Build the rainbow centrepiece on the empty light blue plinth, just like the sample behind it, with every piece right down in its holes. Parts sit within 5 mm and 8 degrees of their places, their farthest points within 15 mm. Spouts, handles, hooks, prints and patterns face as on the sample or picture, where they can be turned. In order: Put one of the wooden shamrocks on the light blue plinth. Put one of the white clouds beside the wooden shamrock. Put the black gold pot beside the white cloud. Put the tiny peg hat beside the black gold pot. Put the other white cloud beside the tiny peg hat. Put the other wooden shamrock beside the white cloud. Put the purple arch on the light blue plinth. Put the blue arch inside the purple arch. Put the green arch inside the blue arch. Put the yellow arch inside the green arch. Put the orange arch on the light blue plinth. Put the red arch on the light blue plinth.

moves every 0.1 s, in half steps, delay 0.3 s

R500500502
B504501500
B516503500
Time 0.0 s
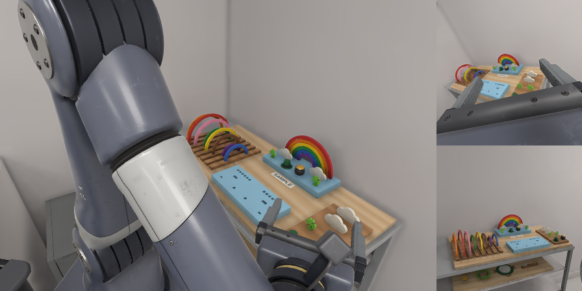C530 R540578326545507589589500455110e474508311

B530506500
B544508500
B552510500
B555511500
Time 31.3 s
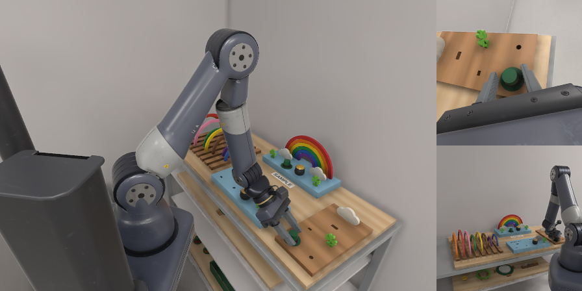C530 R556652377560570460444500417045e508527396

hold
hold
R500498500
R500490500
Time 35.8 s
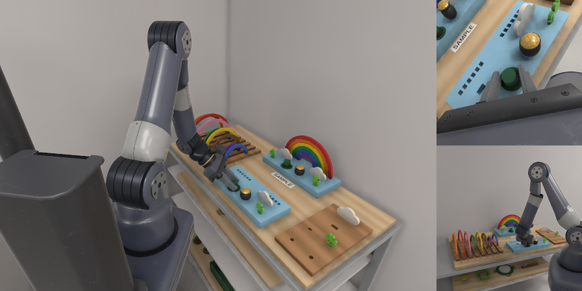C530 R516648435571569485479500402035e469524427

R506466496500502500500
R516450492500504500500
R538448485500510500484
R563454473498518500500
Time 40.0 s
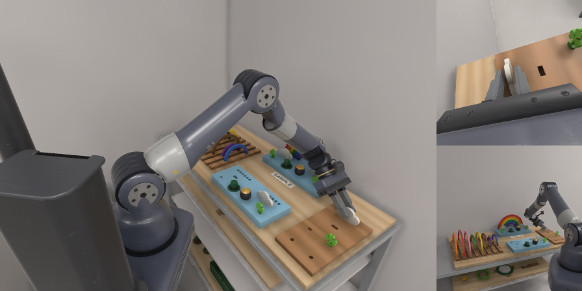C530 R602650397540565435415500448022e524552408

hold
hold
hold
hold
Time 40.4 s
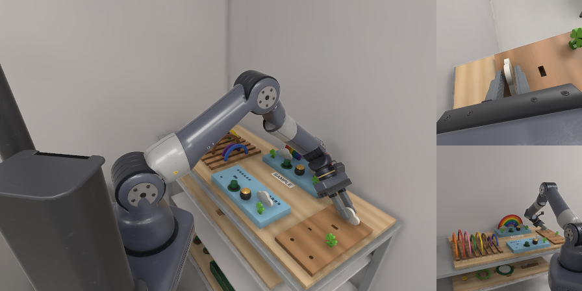C530 R603650397540565435415500448018e524552408

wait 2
R498490500
R498480500
R496468500
R490462504
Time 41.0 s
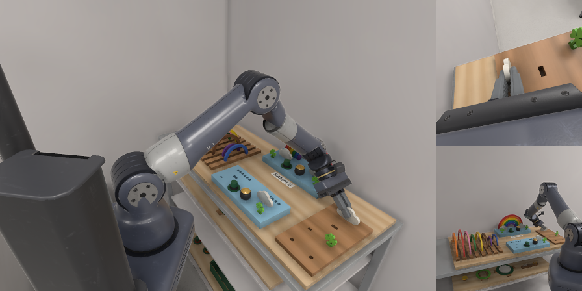C530 R603650397540565435415500448008e524552408

R470464515
R447470531
R427476542
R413484550
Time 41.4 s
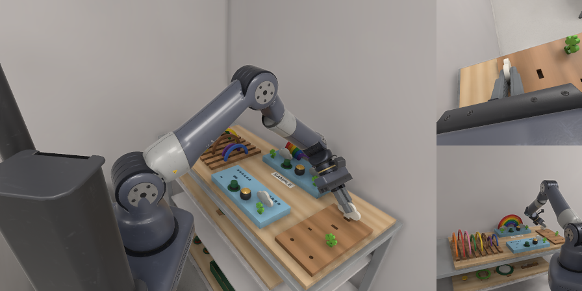C530 R602645397540565435415500448008e522548407

R407490554
R407494554
R407496554
R409498554
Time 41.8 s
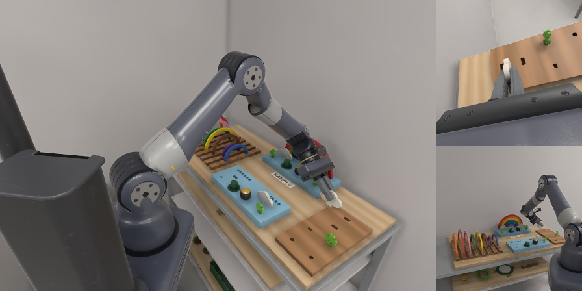C530 R587639406541564435415500447008e513540412

R409500554
R407500554
R407500554
R407500554
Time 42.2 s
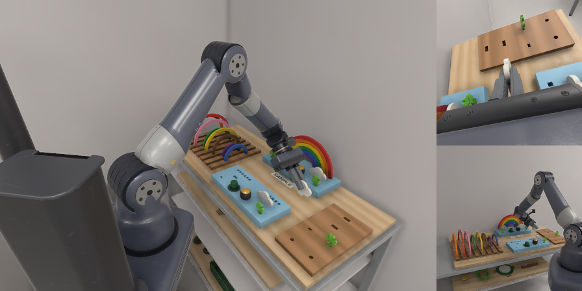C530 R570638417541564435415500447008e503536419

R409500552
R409500554
R409502554
R411504554
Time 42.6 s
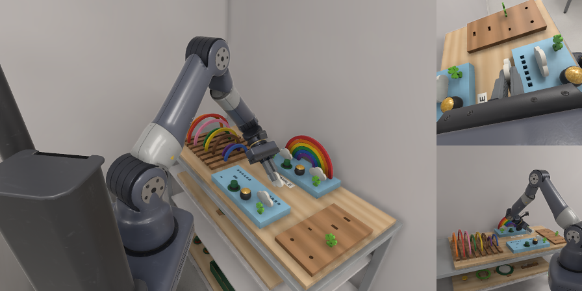C530 R548638431541564435415500447008e492534426

R419506548
R431508540
R453510527
R474510515
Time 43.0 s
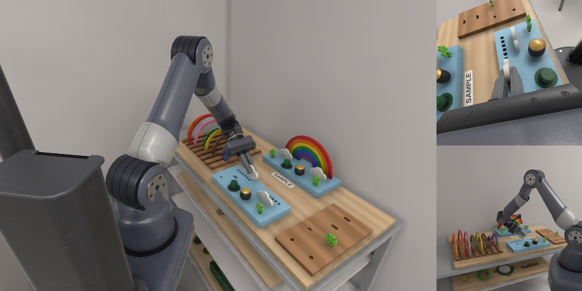C530 R530639441541564435415500447008e481534433

R490506506
hold
hold
hold
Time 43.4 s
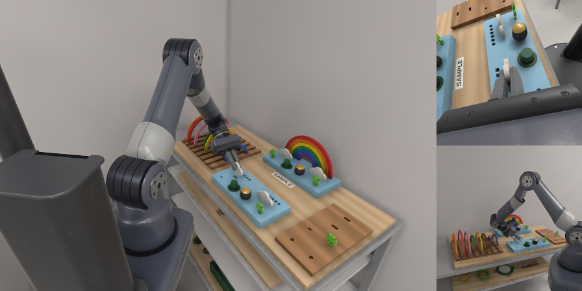C530 R517641450540564435415500447008e475536438

hold
hold
R502500496
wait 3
R500506498
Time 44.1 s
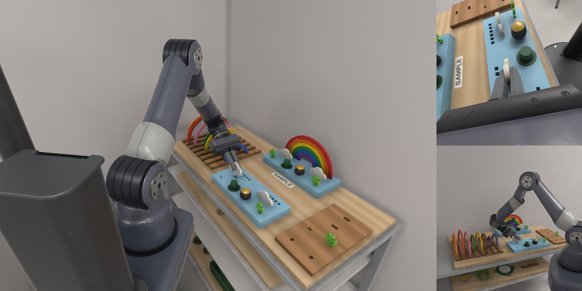C530 R517641450540565435415500448008e475536438

R498516498
R498518500
R500516500
R500514500
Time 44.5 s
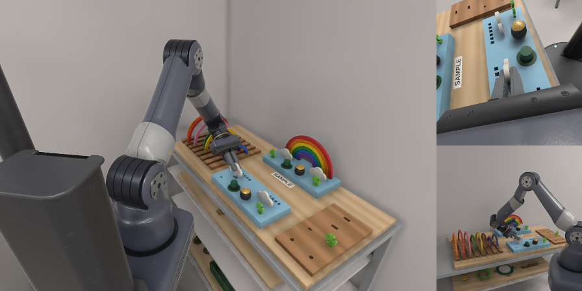C530 R517642450540565435415500448008e475537438

R500512498
R500506498
hold
R500500498
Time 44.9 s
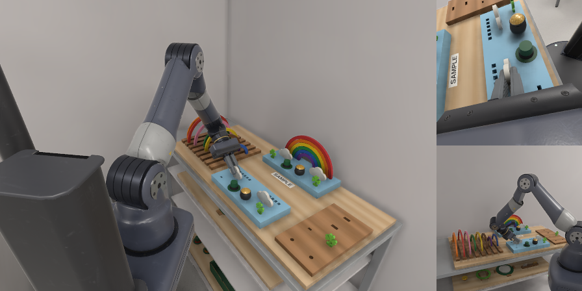C530 R517646450540564435415500448008e476539440

hold
R500500498500500500510
hold
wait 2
R500496498
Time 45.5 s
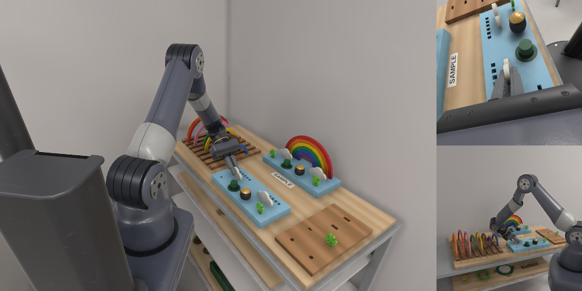C530 R517647450540565435415500448009e476540441

R500486498
R500472496
R506448490
R514428482
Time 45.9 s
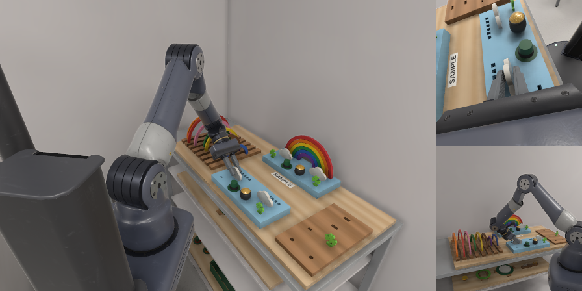C530 R517646450540564435415500448018e476540441

R531424463
R545436441
R560456423502498500500
R566474418
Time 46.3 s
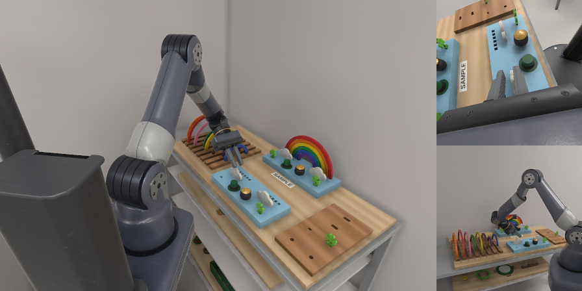C530 R519634447540565435415500447018e475533435

R570490416
R570502416500500500500
R570510416
R572514416
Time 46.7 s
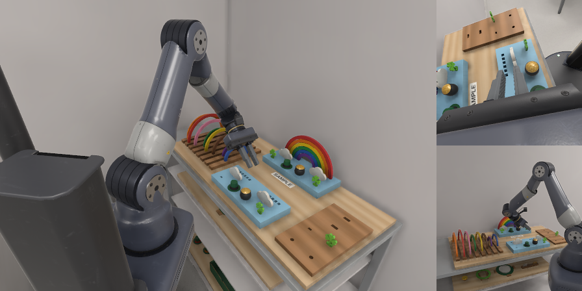C530 R530626433541565436415500447018e479523422

R572516416502498500500
R570518416
R570520416
R570524416
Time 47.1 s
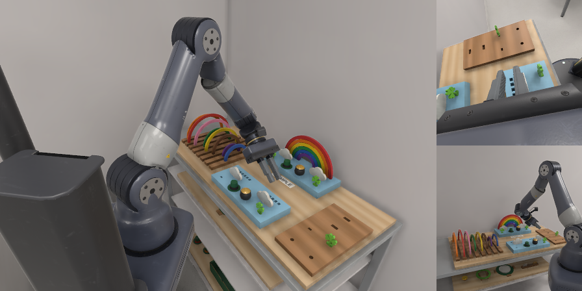C530 R548628412540566436415500447018e488522413

R570524418500498500500
R568524420
R564524425502498500500
R556524435
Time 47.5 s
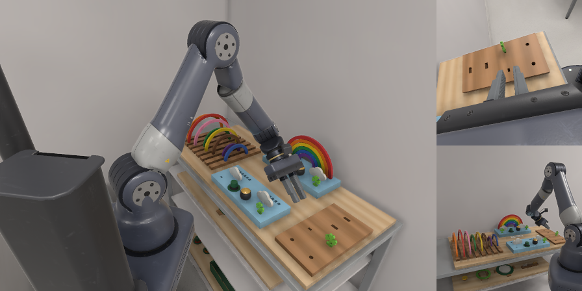C530 R563633393540567437416500446018e498523405

R539522453
R523516475
R508508490
hold
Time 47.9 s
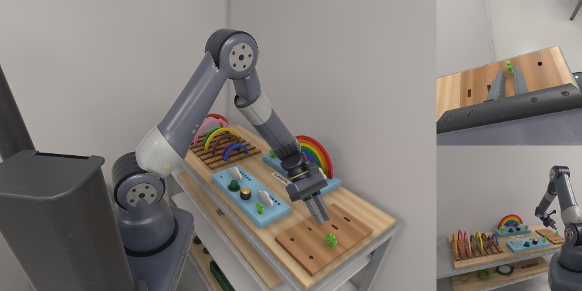C530 R576638378540567438416500446018e507527397

hold
hold
hold
hold
R498500502
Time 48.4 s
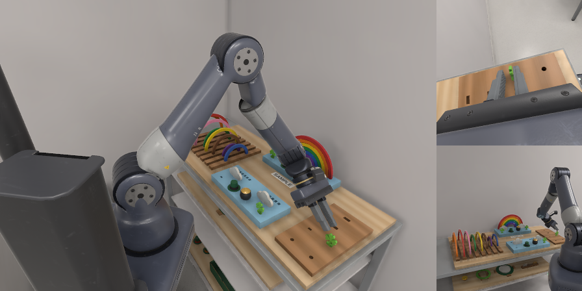C530 R578640376541567438416500445018e510529395

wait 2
R498498500
hold
R498500500
R502508496
R504518492
R506530488
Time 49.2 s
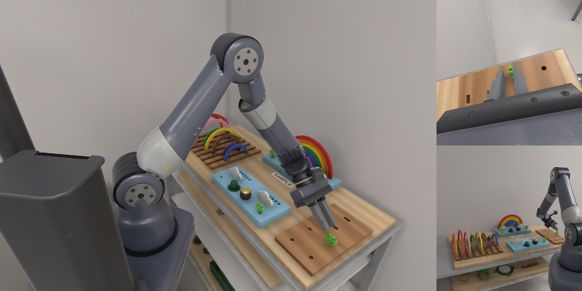C530 R577640376541567438416501445018e510529396

R508538486
R508532488
R506524490
R502512494
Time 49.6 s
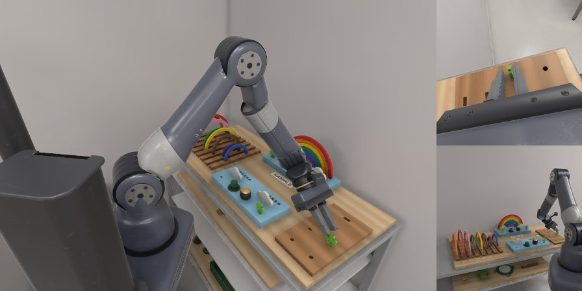C530 R578644375541567438416500445018e513532395

hold
hold
R498498500500500500482
hold
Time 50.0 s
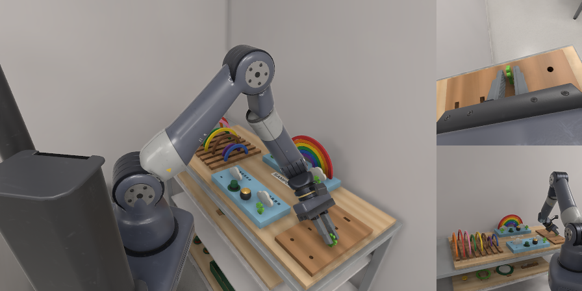C530 R580650372541567438416500445018e517535395

hold
hold
hold
hold
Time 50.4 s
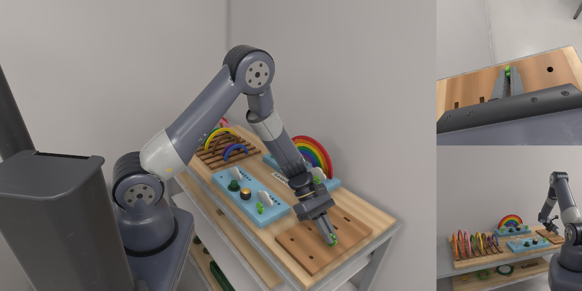C530 R580650372541567438416500445006e517535395

hold
R500490502
R498478502
R498464502
R492454508
R473448525
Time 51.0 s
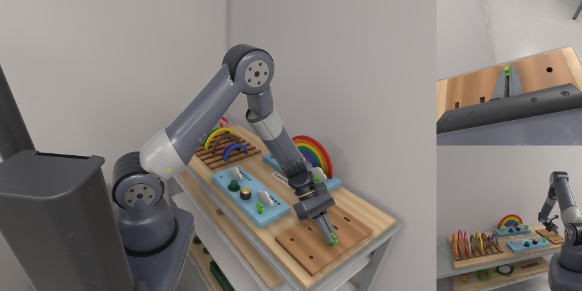C530 R580648372540567438416500446004e516535395

R453448543
R437456559
R428466568
R426476572
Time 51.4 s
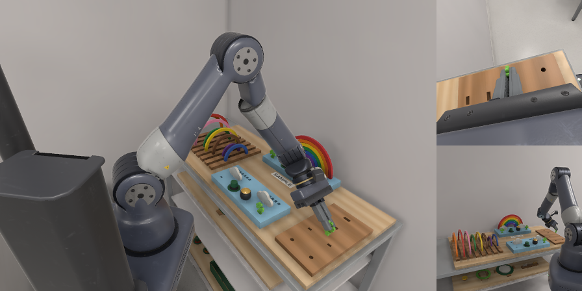C530 R576639376541567438416501445004e510529395

R424480574
R424486572
R422488574500502500500
R422490574
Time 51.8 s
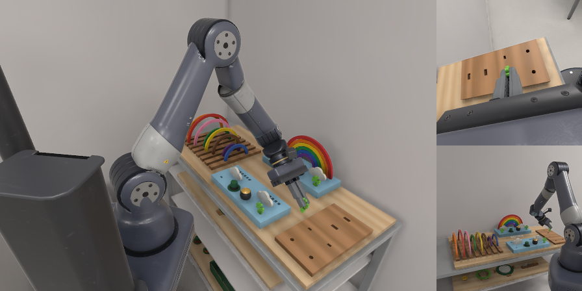C530 R561632392541567438416501445004e498522401

R422492576
R422494576500502502500
R424496574
R424500576
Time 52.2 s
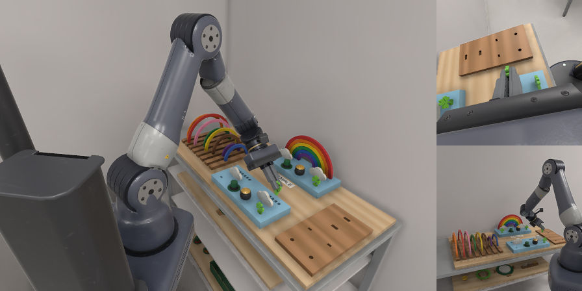C530 R544629408541567438416501446004e488520409

R424502576502502500500
R422504576
R424508576500502500500
R426518576
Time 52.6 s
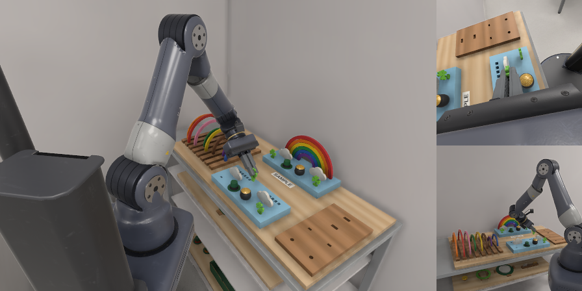C530 R528628425540567437416500446004e479520417

R428526572
R441538559
R455548545
R475544525
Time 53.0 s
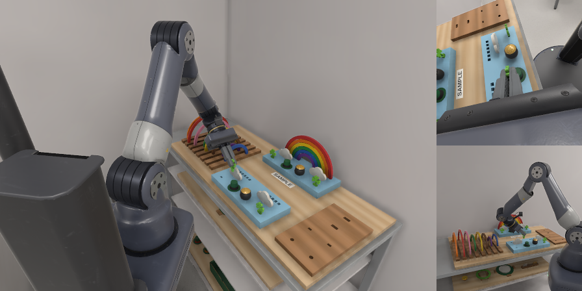C530 R513630440540567437415501447004e471524427

R492530510
R498514500
R500504500
hold
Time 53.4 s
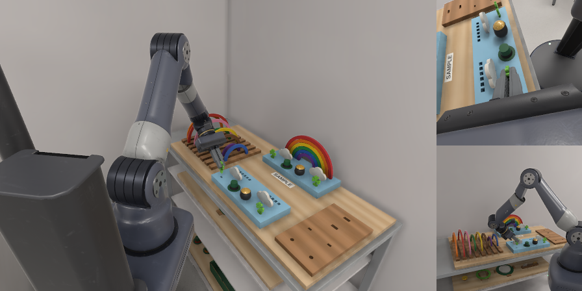C530 R503640450540567437415501447004e467532437

hold
hold
hold
R502500496
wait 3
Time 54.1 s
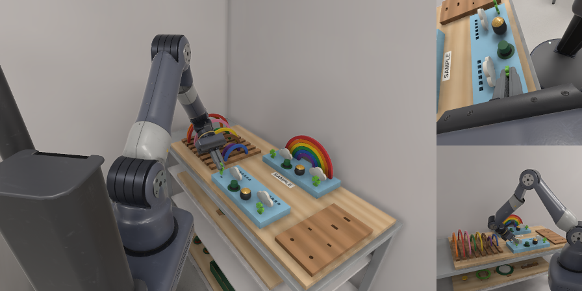C530 R503641451540567437415501447004e467533438

R500506498
R500514498
R500518498
R500518498
R500516498
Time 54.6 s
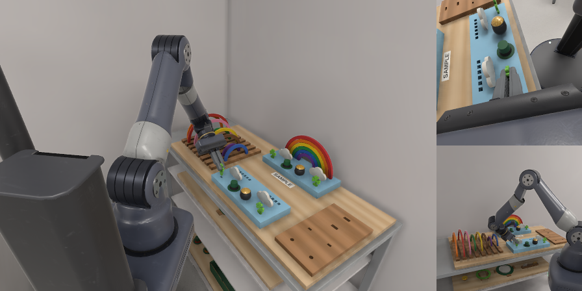C530 R503642450540567437415501447004e467534438

R500512498
R500506498
hold
hold
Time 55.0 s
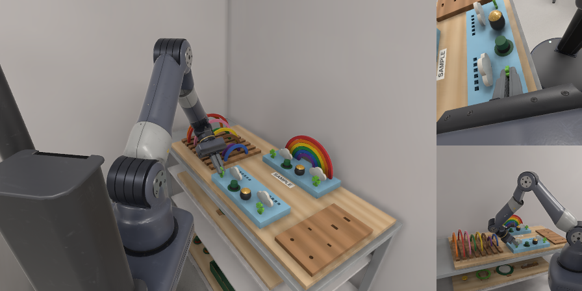C530 R503646450540567437415501447004e468536440

R500500498500502500512
hold
hold
hold
R500498500
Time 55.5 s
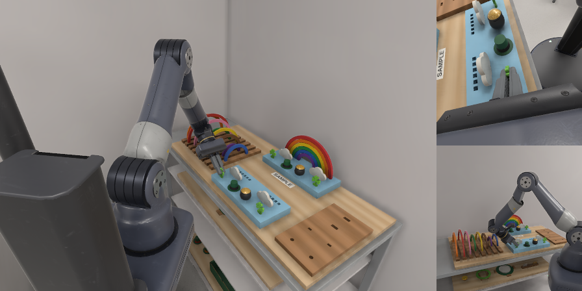C530 R503646450539567437415501448006e468537440

R496490506
R490482516500498500500
R485474530500490500500
R485468542500480500506
